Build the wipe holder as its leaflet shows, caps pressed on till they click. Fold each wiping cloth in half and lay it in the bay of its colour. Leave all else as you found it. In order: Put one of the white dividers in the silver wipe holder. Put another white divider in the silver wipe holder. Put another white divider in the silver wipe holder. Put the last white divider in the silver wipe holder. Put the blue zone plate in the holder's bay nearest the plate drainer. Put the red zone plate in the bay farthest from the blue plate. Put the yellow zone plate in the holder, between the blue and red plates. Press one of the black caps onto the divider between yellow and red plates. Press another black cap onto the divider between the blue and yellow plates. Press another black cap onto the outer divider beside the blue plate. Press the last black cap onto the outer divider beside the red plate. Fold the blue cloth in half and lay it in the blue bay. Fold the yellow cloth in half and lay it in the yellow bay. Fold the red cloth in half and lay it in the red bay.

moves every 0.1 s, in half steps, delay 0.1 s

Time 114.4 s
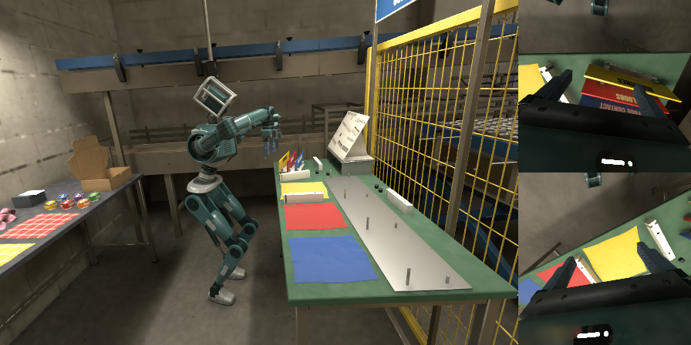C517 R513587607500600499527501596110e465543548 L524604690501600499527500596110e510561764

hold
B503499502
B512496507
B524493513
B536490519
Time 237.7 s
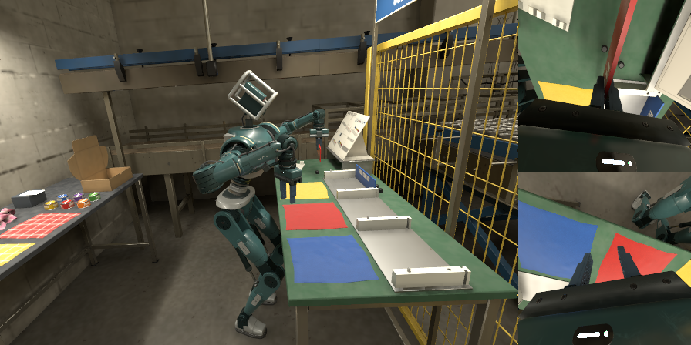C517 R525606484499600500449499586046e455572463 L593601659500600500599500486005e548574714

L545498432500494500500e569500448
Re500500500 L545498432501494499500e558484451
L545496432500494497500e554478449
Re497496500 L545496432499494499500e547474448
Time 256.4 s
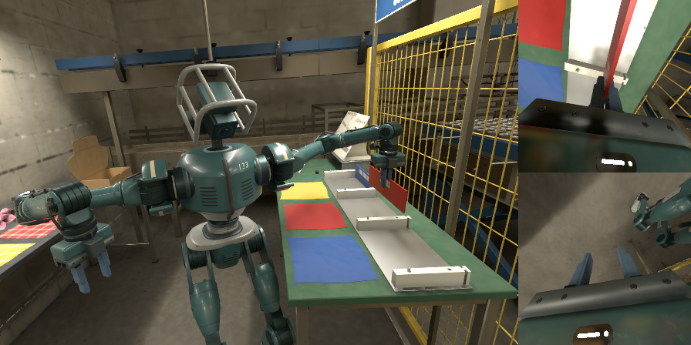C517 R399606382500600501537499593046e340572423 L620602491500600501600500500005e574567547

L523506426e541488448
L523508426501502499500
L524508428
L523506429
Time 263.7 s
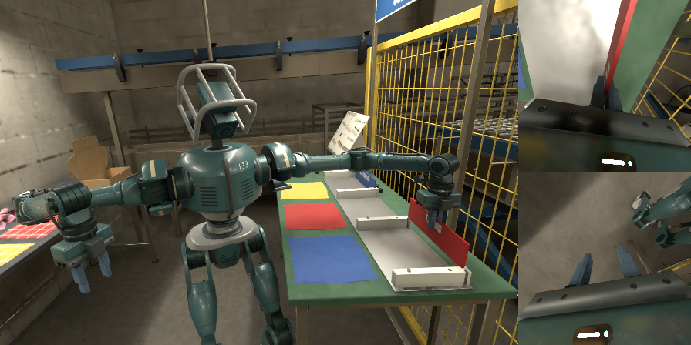C517 R399606382500600501537499593046e340572423 L636621443500600502600500498005e596577504

L500502500497500500500
L500502500
L500502500
hold
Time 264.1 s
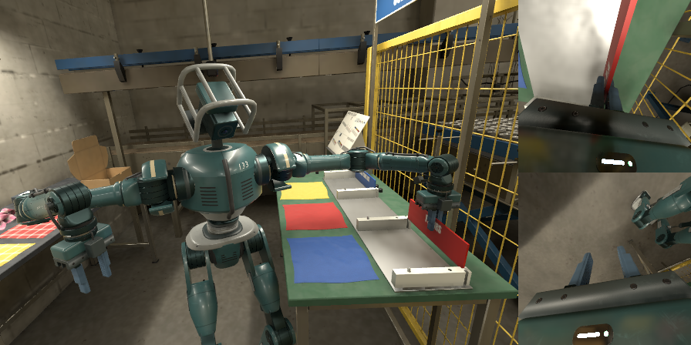C517 R399606382500600501537499593046e340572423 L636622443500600501600500498005e595577505

L499502499497500500500
hold
hold
hold
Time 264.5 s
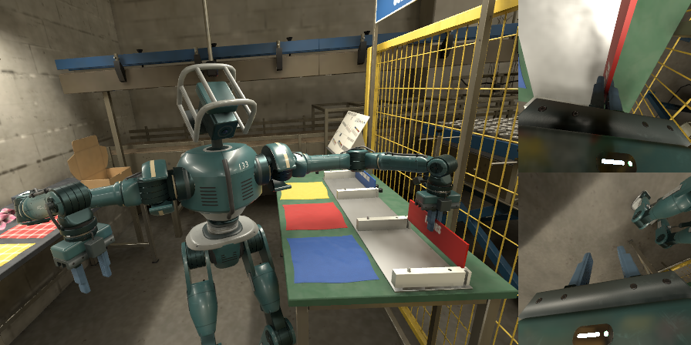C517 R399606382500600501537499593046e340572423 L636622443500600500600500498005e595577506

hold
L500502500
hold
L500504500
L501504499
L501504499
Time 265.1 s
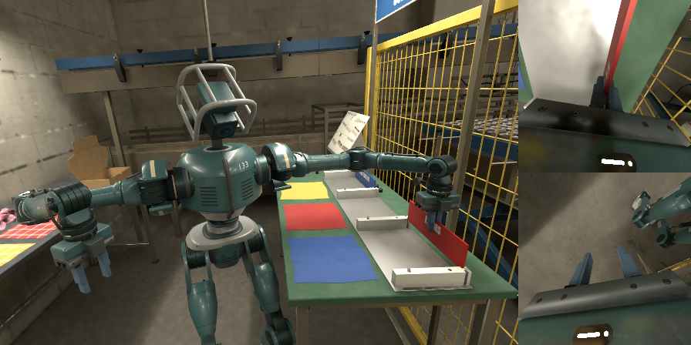C517 R399606382500600501537499593046e340572423 L636623443500600499600500498005e595577506

L499506499
L499506499
L500506500
L500508500
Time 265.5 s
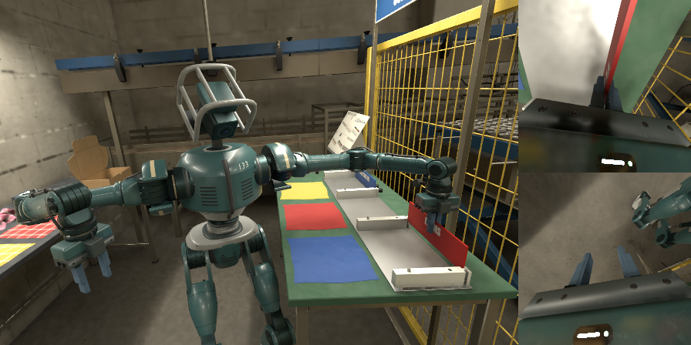C517 R399606382500600501537499593046e340572423 L636624443500600499600500498005e595577506

L500510500
L500512500
L500512500
L500510500
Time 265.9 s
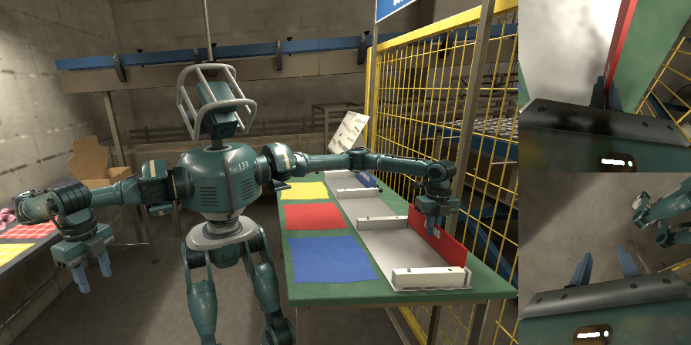C517 R399606382500600501537499593046e340572423 L636627443500600499600500498005e595577507

L500510500
L500510500
L500510500
L500508500
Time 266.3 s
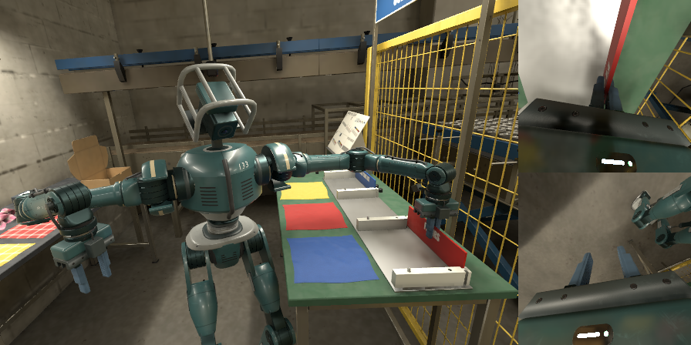C517 R399606382500600501537499593046e340572423 L636629443500600499600500498005e595577507

L500504500
L500504500
L500504500
L500504500
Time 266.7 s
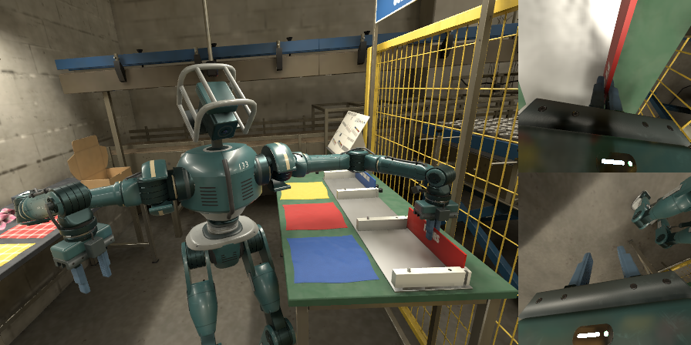C517 R399606382500600501537499593046e340572423 L636630443500600499600500498005e595577507

L500504500
L500506500
L500506500
L500506500
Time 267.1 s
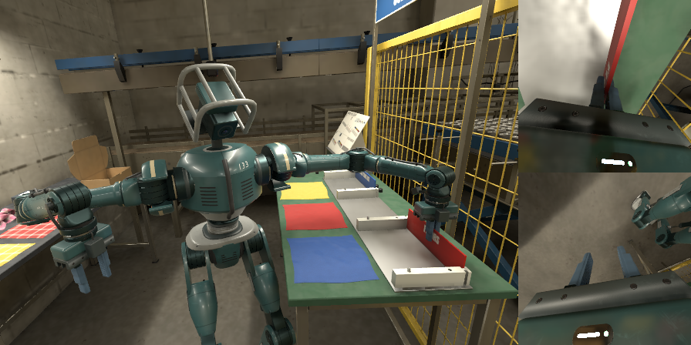C517 R399606382500600501537499593046e340572423 L636631443500600499600500498005e595577507

L500500500
hold
hold
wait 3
L500500500500500500524
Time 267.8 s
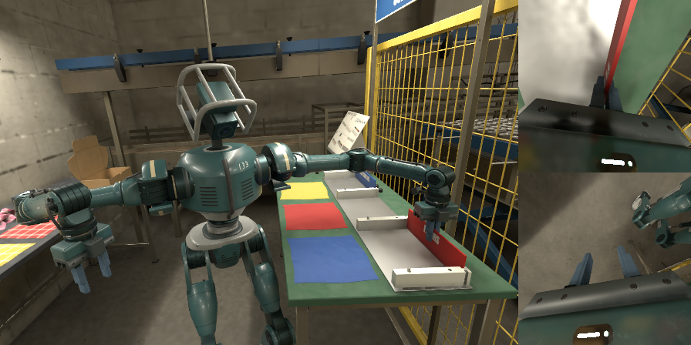C517 R399606382500600501537499593046e340572423 L636631443500600499600500498005e595578507

hold
L500500500503500500500
hold
L500500500500500500500
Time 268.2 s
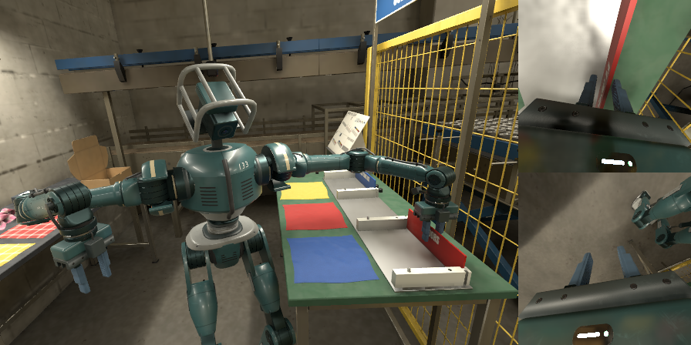C517 R399606382500600501537499593046e340572423 L636631443500600500600500498029e595578507

hold
hold
hold
L500480500
L499454501
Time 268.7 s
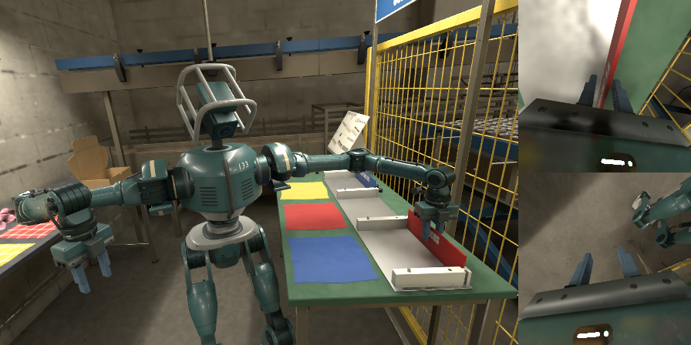C517 R399606382500600501537499593046e340572423 L636631443500600500600500498029e595578507

L499430510500504500500
L499420524500508500500
L496434552500514500500
L491458579501522501500
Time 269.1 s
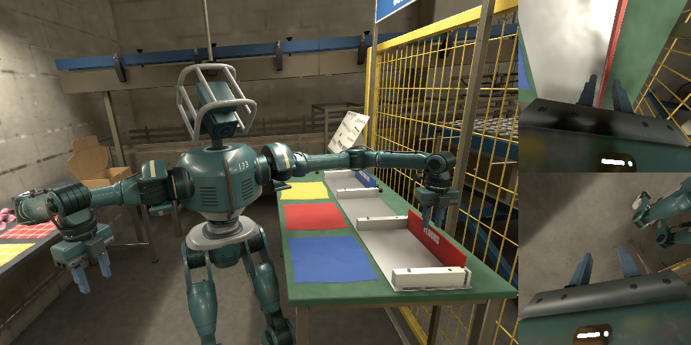C517 R399606382500600501537499593046e340572423 L636617445500600499600500495029e595575508

L489474593501526501500
L489482596500528500500
L490484598500528500500
L491484596501528501500e457472571
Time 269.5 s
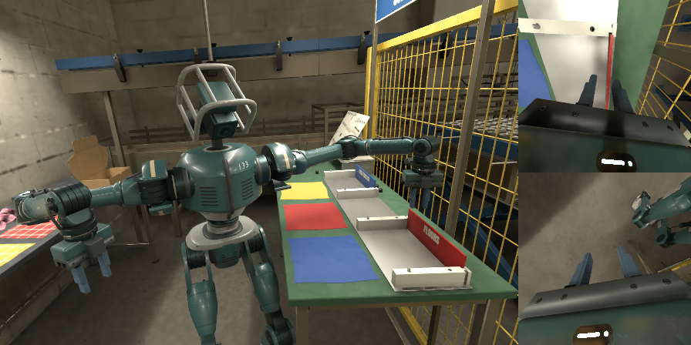C517 R399606382500600501537499593046e340572423 L634610465500600500597500476029e589567525

L494486596501530501500
L500490596501532501500
L504494595501534501500
L510496592500534500500
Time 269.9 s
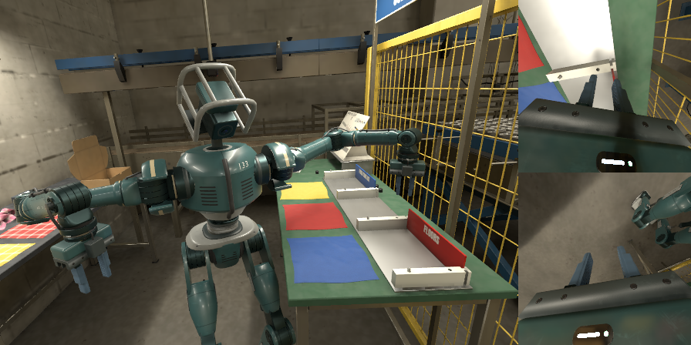C517 R399606382500600501537499593046e340572424 L633607487500600501589500454029e580561539

L513498589499534501500
L513498586499536501500
L513498586500536500500
L513498586501536499500
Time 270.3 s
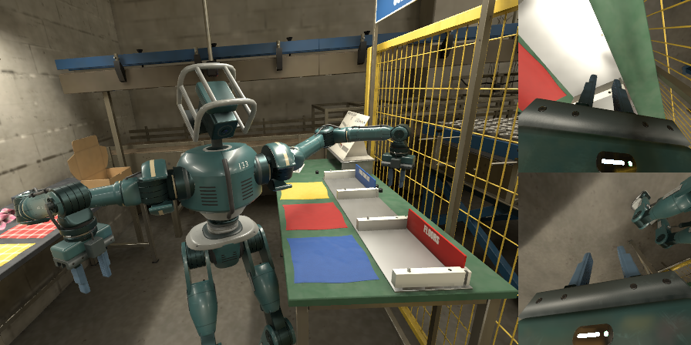C517 R399606382500600501537499593046e340572424 L636606507500600500573500432029e572559547

L513498586500536500500
L514498588500536500500
L514498588500536500500
L513500583501534501500
